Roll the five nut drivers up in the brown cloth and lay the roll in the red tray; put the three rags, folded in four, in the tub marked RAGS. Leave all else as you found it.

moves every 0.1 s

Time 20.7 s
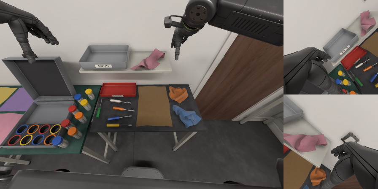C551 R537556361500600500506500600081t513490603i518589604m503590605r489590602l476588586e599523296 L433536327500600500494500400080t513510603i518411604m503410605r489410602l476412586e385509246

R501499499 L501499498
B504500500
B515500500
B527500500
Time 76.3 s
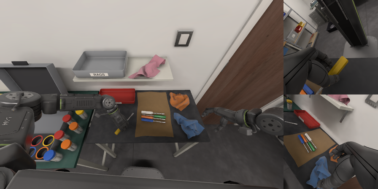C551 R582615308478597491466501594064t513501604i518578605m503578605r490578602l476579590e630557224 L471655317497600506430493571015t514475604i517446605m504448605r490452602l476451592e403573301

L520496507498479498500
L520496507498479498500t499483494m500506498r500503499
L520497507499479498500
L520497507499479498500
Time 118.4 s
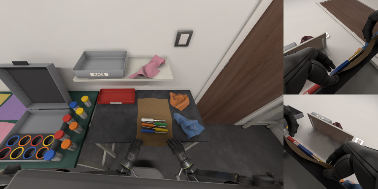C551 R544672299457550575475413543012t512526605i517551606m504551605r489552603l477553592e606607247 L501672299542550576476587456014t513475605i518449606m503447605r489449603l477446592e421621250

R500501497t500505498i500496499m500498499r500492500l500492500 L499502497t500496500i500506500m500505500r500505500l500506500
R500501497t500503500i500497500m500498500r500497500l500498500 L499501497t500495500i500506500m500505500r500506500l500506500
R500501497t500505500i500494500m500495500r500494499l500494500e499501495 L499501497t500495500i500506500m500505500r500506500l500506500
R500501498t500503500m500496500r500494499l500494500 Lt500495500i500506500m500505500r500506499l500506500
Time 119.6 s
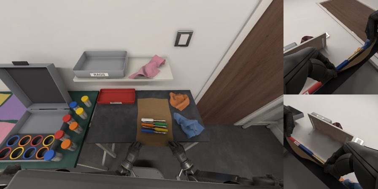C551 R544673298457550575475413543000t512534606i520541605m503543606r489538602l477540592e605608246 L501673298542550576476587456000t512465606i517458606m503460607r489462603l477460591e421621250

hold
Rm501493497 Lt503477491
Ri494491496
hold
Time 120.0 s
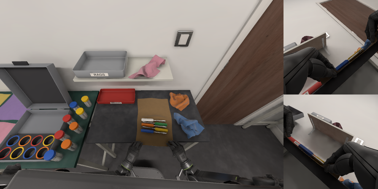C551 R544673298457550575475413543000t510535605i517541605m503543606r489538602l477540592e605608245 L501673298542550576476587456000t511464605i516457606m502460606r489462603l477460591e421621250

Ri496490495
Rt505522491i501488495
hold
hold
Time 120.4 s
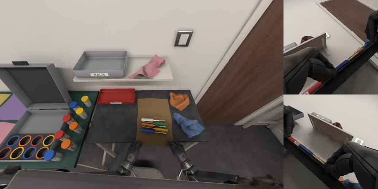C551 R544673298457550575475413543000t511534605i519541605m503543607r489538602l477540592e605608245 L501673298542550576476587456000t511464605i516457606m502460606r489462603l477460591e421621250

hold
hold
R500494502494500500500 L499494502494500500500
R500488504487500500500 L499488504488500500500
R500484506483500500500 L499484506483500500500
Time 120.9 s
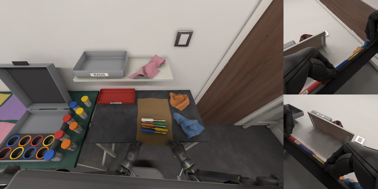C551 R544672299457553573476415547000t511534605i519541605m503543607r489538602l477540592e608605245 L501672298542553574475585453000t511464605i516457606m502460606r489462603l477460591e418620250

R500484507482500500500 L499483507482500500500
R500484507483500500500 L499484509482500500500
R500485508483500500500 L499484510483500500500
R500485509483500500500 L499484511483500500500
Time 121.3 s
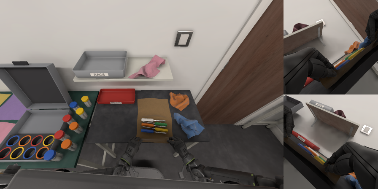C551 R545666301457569558476429566000t511534605i519541605m503543607r489538602l477540592e616597246 L501666301541570558475570433000t511464605i516457606m502460607r489462602l477460591e412616249

R500485510482499501500 L499484512483500500500
R500485511482499501500 L500485513482500500500
R500485512482500500500 L500485514482500500500
R500486513482500500500 L500487516482500499500
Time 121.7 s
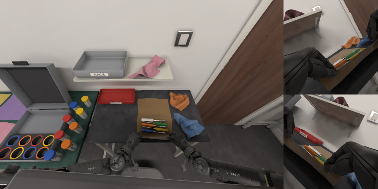C551 R545662305457579544476443579000t511535605i519541605m503543607r489538602l477540592e620590247 L501662305541580543475556421000t511464605i516457606m502460607r489462602l477460591e408614252

R500488513482500500500 L499489516482500500500
R500492514483500500500 L499492517482500500500
R500495514483500500500 L500495518482500500500e496490533
R499496515482499501500 L499498519482500500500
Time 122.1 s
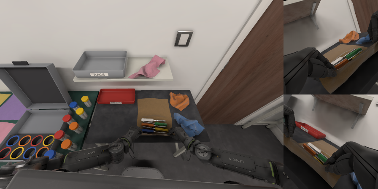C551 R545659309457587525476462589000t511535605i519541605m503543607r489538602l477540592e622585251 L501659311542588524476537410000t511464605i516457606m502460607r489462602l477460591e406611261

R500498516482499501500 L499499520482500500500
R500498517482500500500 L499499521482501500500
R500499518482500500500 L500499522482501500500
R500499519482500500500 L500499522482500501500
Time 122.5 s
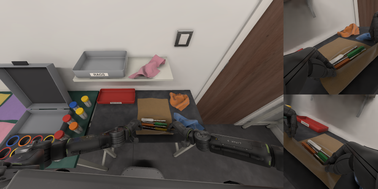C551 R544659315456590503476485596000t511535605i519541605m503543607r489538602l477540592e622580261 L501659318542591502475513404000t512464605i516457606m502460607r489462602l477460591e406606273

R500499519482500500500 L500499522482500501500
R500499520483500500500 L499499522483500500500
R501500521484500500500 L499500523484500500500
R501503522485500499500 L499503523485500500500
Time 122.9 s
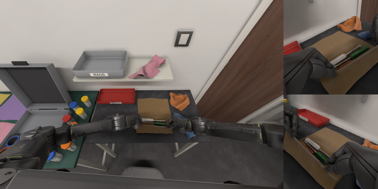C551 R544659322455588483475506597000t511535605i519541605m503543607r489538602l477540592e619572276 L501659326542589482475492403000t512463605i516457606m502460607r489462602l477460591e408601284

R500505522485500499500 L499505523486500500500e512484529
R500506523485500499500 L499506523486500500500
R501506523486500499500 L499506523487500501500
R502504517491500499500 L500504516
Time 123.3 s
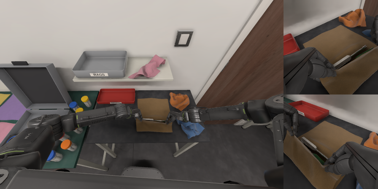C551 R544661329455583467475523594000t511535605i519541605m503543607r489538602l477540592e607562294 L501661334541585467475475406000t512463605i516457606m502460607r489462602l477460591e413596293

R501501509 L499501507496500500500
hold
hold
hold
